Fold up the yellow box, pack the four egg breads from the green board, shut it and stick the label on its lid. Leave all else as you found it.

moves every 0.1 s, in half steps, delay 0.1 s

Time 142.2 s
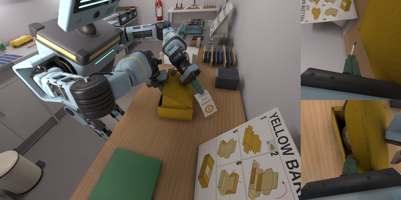C542 R511619395538592505591464478000e460559322 L553610375542553426474585546000e518568491

R494496501502502510500 L495510502490500491500
R490482502503502512500 L496512502490500493500
R488464503503500512500 L498510501491500495500
R485454505504500509500 L498510501493500494500
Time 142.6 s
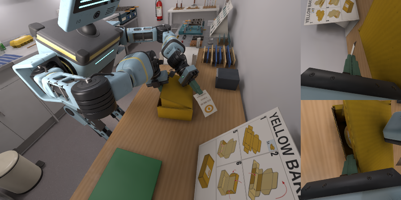C542 R510620395532595506593470477000e460559322 L552610375543547423477589540000e517573494

R471448508503500507500
R459444511501500508500e489464496 L501510502496500495500
R471468508501500506500e493472499
Re497490499
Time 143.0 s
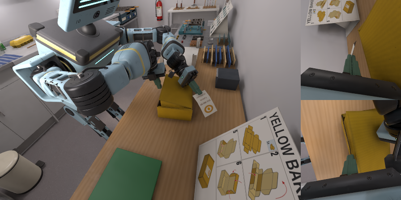C542 R504608397524597509595478476000e458553321 L551611375544544422478590538000e517575494

hold
L502502499
R501498497
R505490487498500501500 L501502502497500497500
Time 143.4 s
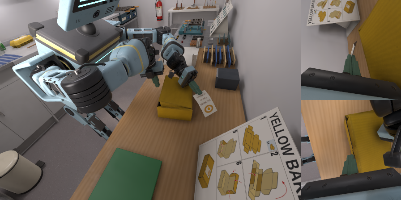C542 R502607397523597509595479476000e458552321 L551611375544543421479590537000e517576495

R515484474
R530496465498500501500 L501504502
R540512463 L501504502497500497500
R530528474 L501502502
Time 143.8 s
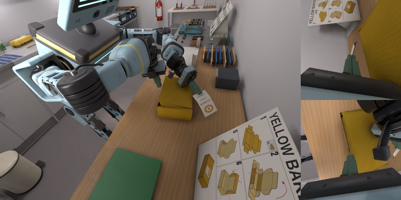C542 R506605392523597508595480476000e457552320 L551611375545542421480591536000e517577495

R512534488 L501496502
R503532497 L508464508
R497530499 L512434512497500499500
R496526500 L514424516500498500500
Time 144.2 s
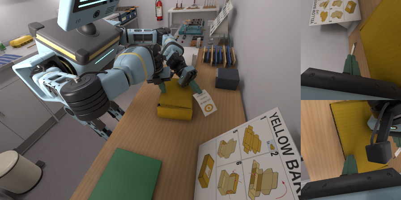C542 R510611389522597508595480477000e457556318 L552610376545541421480591535000e517576496

R496524502 L510432517501494502500
R498518501 L503440523504486505500
R498510501 L497452528507478510500e497454503
R497496499 L492464526507474510500e497460499
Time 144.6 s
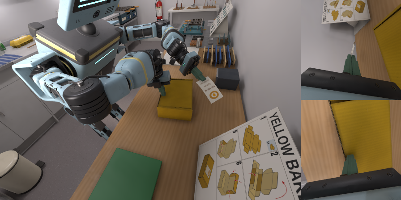C542 R509616389523597508595479476000e457559318 L554593380549542423477591535000e517566499

R496476495e494480496 L486474522508474509500
R488446473 L475484513508474509500
R481424447499502498500 L468490507507474510500
R479438422495514498500 L461502502507474510500
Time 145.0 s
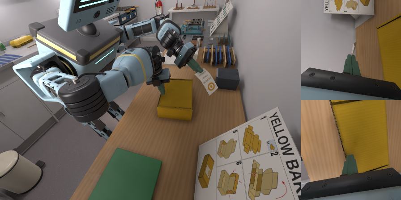C542 R508610386523597507595480476000e455555316 L551587385559550437463587534000e516558498

R484456404491526500500 L461504500508474509500
R486468395491530500500e445480459 L461506500508474509500
R487472390490530498500e441480460 L460504503508474509500
R486474388490530498500 L457504501507474512500
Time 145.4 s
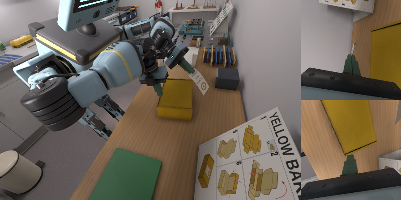C542 R505599366525597499590477463000e443550306 L542587386567557452451582530000e516554489

R486474388490530498500 L457506501507476512500
R486472388488530499500 L459506501508476509500
R488474398488528499500 L459506501508474509500
R492486438493518499500e470494487 L459504501507474510500
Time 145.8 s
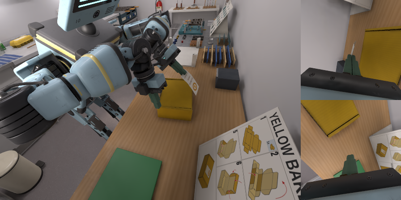C542 R502594345525596488580472447000e430549298 L534588386569564467441577525000e515551479

R497496479 L461504502507476510500
L475502502505484507500
hold
hold
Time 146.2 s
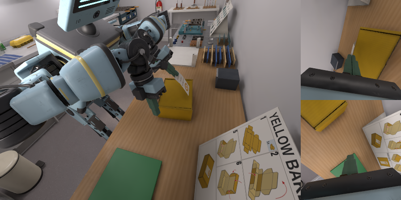C542 R501591334524595481574469440000e427548297 L525589386569571483431571516000e513549469

R500500500
hold
hold
L500534500e503508501
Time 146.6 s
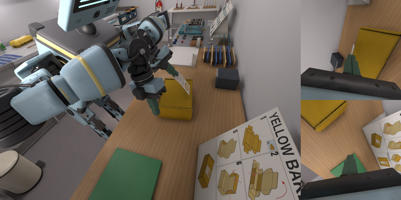C542 R501591334524595481574469440000e427548297 L525589387569571484431571516000e513549469

L496564500
L483564501
L471554504
L466548508
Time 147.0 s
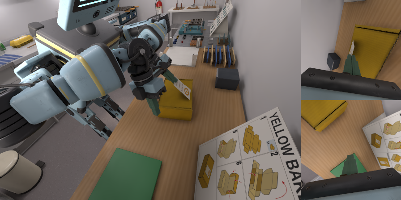C542 R501591334524595481574469440000e427548297 L524598387569571484431571516000e513554468

L468548507
L473548508
L476544506500500500522
L484524503
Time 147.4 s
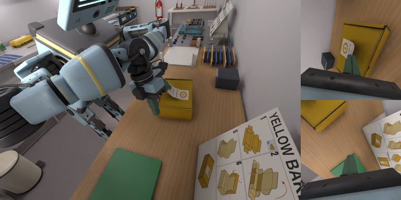C542 R501591334524595481574469440000e427548297 L517610388569570484431571516000e514560466

L490502502502500504500
L480488504504500514500
L475480507507500525492e502488510
L500476500510500542500e504486518
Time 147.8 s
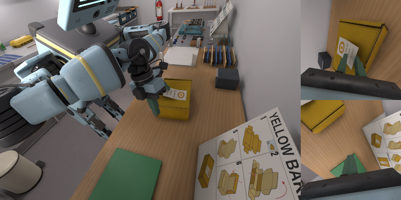C542 R501591334524595481574469440000e427548297 L513612389566574485428568517022e514561465

L535476491513500553500e506496524
L562492486512500552500
L577512481511500545500
L579524481510500542500
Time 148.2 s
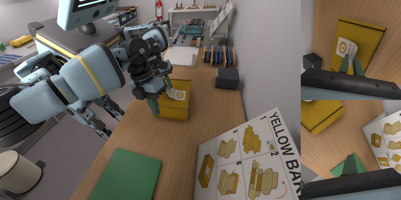C542 R501591334524595481574469440000e427547297 L516607388540591491411541521014e514560468

L571530482508500538500
L555536487507500530500
L526538495
L502530499501500502500
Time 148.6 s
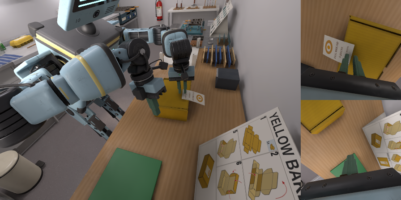C542 R501591334524595481574469440000e427547297 L534614384508600498403508523014e512566461

L496508502
L486498504
L461490511
L447490513
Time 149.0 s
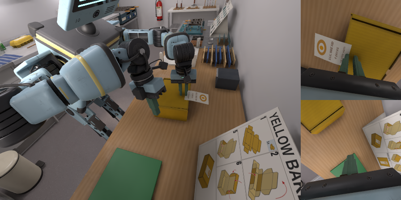C542 R501591334524595481574469440000e427547297 L533616384507600499403507523014e513568461

L463506510e505500517
L485520505
L496510500
L487496501
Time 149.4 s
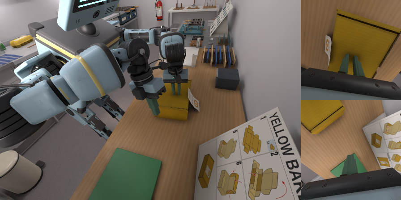C542 R501591334524595481574469440000e427548297 L525617386507600498403507523014e514568464

L460488509
L448488512
L465508509
L486522504
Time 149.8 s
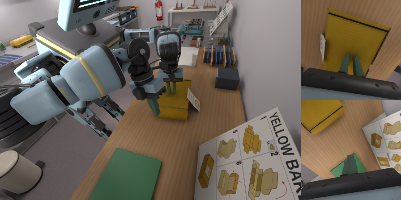C542 R501591334524595481574469440000e427548297 L518615388507600499403507523014e514568466

L494510501
L496484506501502502526
L501446522e504466518
L513418545499496498500
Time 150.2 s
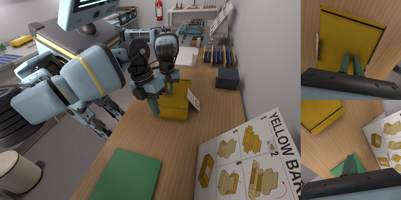C542 R501591334524595481574469440000e427548297 L516616389507600499403507523015e515569467

L521430574500488496500
L529458596499480494500
L534474607499478494500
L534478612501478493500e501486602
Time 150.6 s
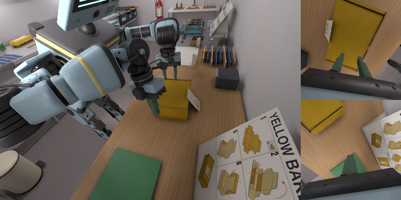C542 R501591334524595481574469440000e427548297 L520602404510600499402510515040e517561481

L534478612501478493500e493480604
L534478612501476493500e485472605
L535478614499476494500e476474600
L535478614499478494500e472486595
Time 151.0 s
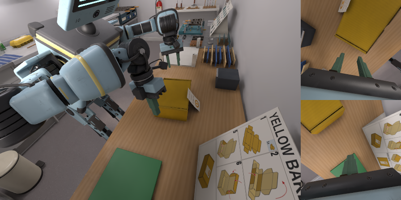C542 R501591334524595481574469440000e427547297 L527597425515599501401515500040e515557504

L534476612501478493500
L529480596502480495500
L515490554501488497500
L505498515
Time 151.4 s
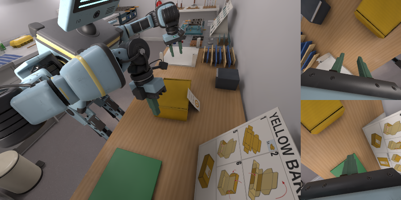C542 R501591334524595481574469440000e427548297 L535592452520598504404520482040e508556524

L502500499
hold
hold
L505506452500510500482
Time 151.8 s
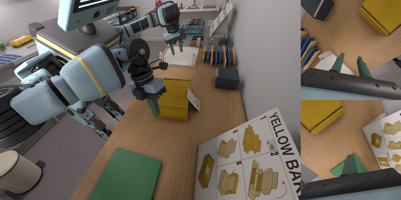C542 R501591334524595481574469440000e427548297 L536592454520598504404521480040e508556525

L509510402500520500500
L511512381500524500500e533492400
L510512384500524500500e525490402
L510510389500522500500
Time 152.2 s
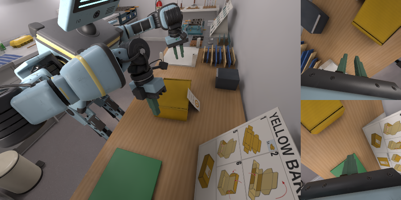C542 R501591334524595481574469440000e427548297 L537594437520598502402520492022e513555511

L510512389499522498500
L511512386499524498500
L511514386500524500500
L508520389500522500500
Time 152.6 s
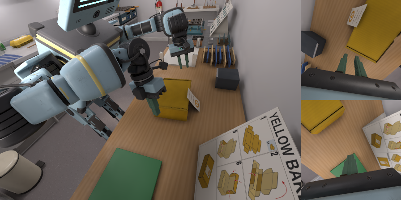C542 R501591334524595481574469440000e427548297 L540596413520598499403520509022e516556489

L504530395497520499500e488506407
L496550408497516499500
L490564423499512498500
L493548455
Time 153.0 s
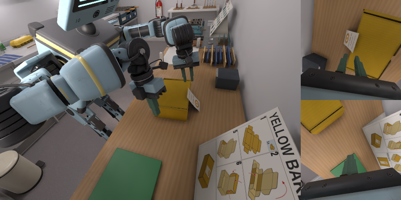C542 R501591334524595481574469440000e427547297 L540603390520598496405520523022e514558468

hold
L500500500
hold
L500504500
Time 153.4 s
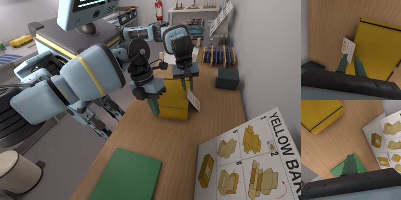C542 R501591334524595481574469440000e427547297 L539609384520598495406521526022e513561463

L503518497501500506500
L504530494503500512500
L502530495503500512500
L501522497501500508500
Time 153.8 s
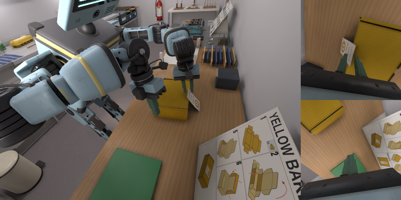C542 R501591334524595481574469440000e427547297 L540613384516599496405516526022e512564461

L503512501502500504500
L500504500501500502478
L500500500
hold
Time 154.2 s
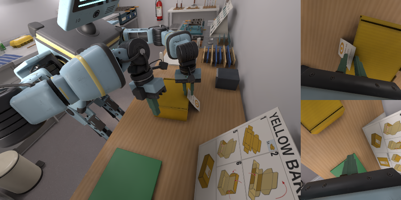C542 R501591334524595481574469440000e427547297 L540616383512599497404512526021e512565459

hold
hold
hold
hold
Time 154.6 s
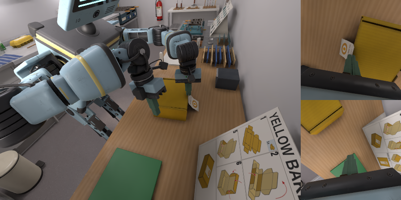C542 R501591334524595481574469440000e427547297 L540616383511599497404512526000e512565459

hold
L500498500498500496500
L500494500495500478500
L500486500489500461500
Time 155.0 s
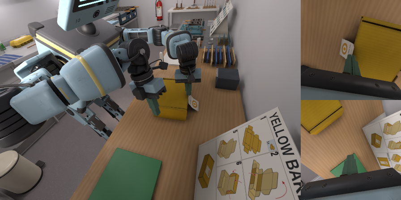C542 R501591334524595481574469440000e427547297 L540616383513599497404513526000e512565460

L498476501486500449500e511476541
R502500504502498499500 L498470501485500446500e507470532
R515506515508488503500 L500462500486500447500e503472523
R529512531516478506500 L499452498486500454500e500472515
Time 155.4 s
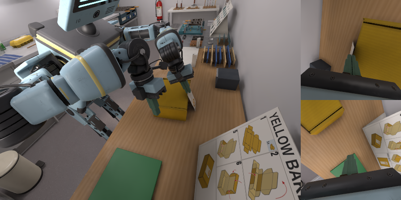C542 R501591334524595481574469440000e427548297 L540612383542590489413543524000e514561468

R535516539519474509500 L495434502491500469500e498462510
R535514539520474506500 L486422504495500483500e493456505
R532514538520474506500 L465434505499500492500
R531514536520472506500 L444456507500502496500
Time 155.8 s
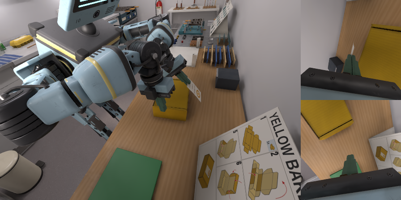C542 R508594342521598498586481452000e433550299 L538597384567572482430569519000e514553470

R534516537520472506500 L425476509
R531514536518474507500 L422490510
R519508522511484504500 L448498506
hold
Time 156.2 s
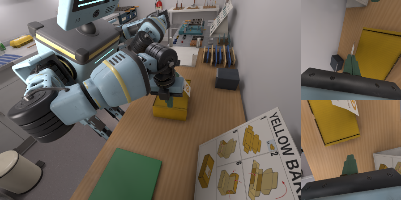C542 R515597350513598517595492469000e440554303 L524590385568571481432571519000e512549469

hold
L500500500
L500502500
L500516500e501502502
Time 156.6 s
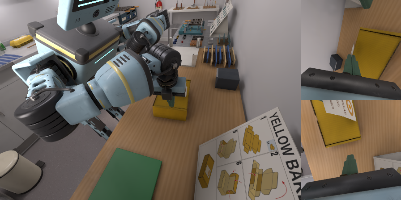C542 R515598351513597518595493471000e441555304 L521591386568571481432571519000e512548468

R500500500 L498532501e501508497
L488536503497500493500
L476534506495500485500
L469538509495500483500
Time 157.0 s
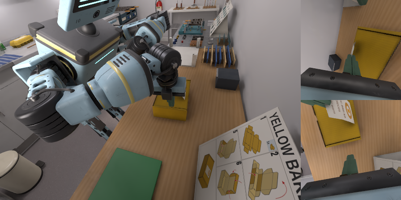C542 R516597351513597518595493471000e441555304 L520596386570569480434572519000e512550468

R502502505 L469538509495500483500
R517512534497500503500 L474542509497500484500
R532524567495498504500e555496546 L476544506497500484500
R538528582495498504500e562496556 L483544505495500485500
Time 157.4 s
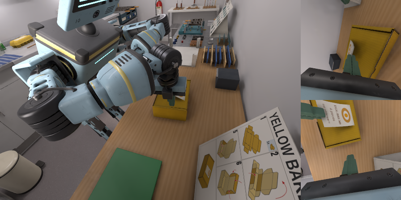C542 R517599354512598518595494471000e444555306 L514604388578558478444581516000e512554463

R538528582495500504500e562500562 L486538504496500486500
R535530581493500505500 L490528502497500488500
R534532581492498506500 L494522501496500491500
R530534578489498505500 L496510502
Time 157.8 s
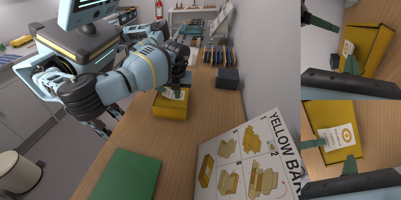C542 R525605372508599513596496472000e457555319 L511613389584549476453587514000e511559458

R525538572484500503500 L498504501
R513538545
R505534515e509506516
R501526497500500500500e500504500
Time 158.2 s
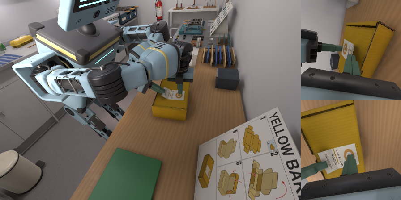C542 R530612386505600505596497473000e467558335 L510614389585547476455588513000e511561457

R499516498
R499514498
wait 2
L500498500
L500496500501500502515
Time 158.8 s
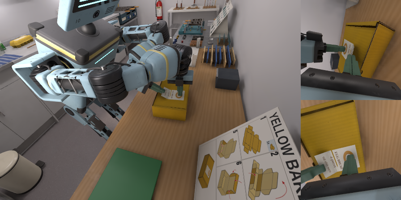C542 R530616387505600504596496473000e467558335 L510614389585547476455588513000e511561457

L498494501
L496494500e495490493
L482494504501500502500e489474485
L466490508502500504500e488462483
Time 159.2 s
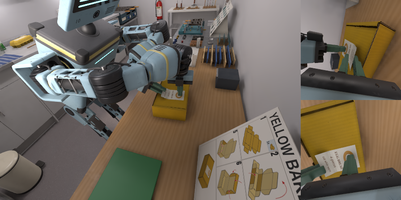C542 R530616387505600504596496473000e467558335 L511613389585547476455588513014e511560457

L457482512504500509500
L454470520505498517525e481430495
L474456551507490530500e485396535
L496446580509480540500e507420586
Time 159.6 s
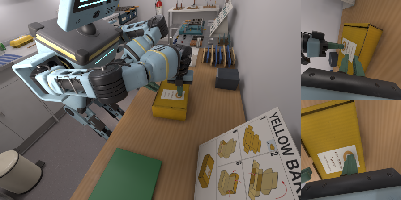C542 R530616387505600504596496473000e467558335 L502610391582552477450585515015e507549455

L516450596507478541500e524462618
L530460598505478537500e524484629
L544472599503480531500
L552480599501482528500
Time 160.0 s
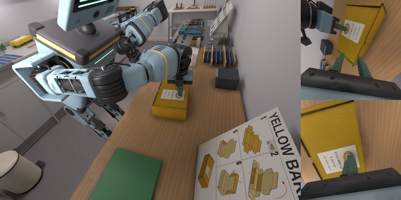C542 R530616387505600504596496473000e467558335 L503599411565575491425566509040e510538477

L557488600501482526500
L559488599502482523500
L558488597502482523500e479518621
L555486596500482524500e470518611
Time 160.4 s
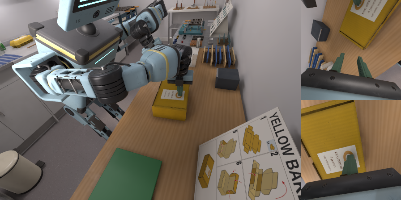C542 R530616387505600504596496473000e467558335 L514595433550587499413550498040e511542507

L555486596500482524500e468522595
L551488591502484523500e469524579
L533492555500490515500e480512544
L512498517
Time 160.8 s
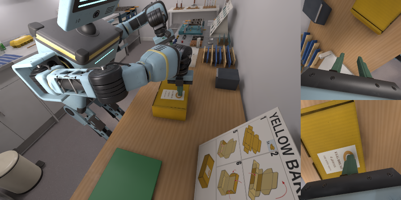C542 R530616387505600504596496473000e467558335 L525592452534594504407535487040e504547529

L502500499
hold
hold
hold
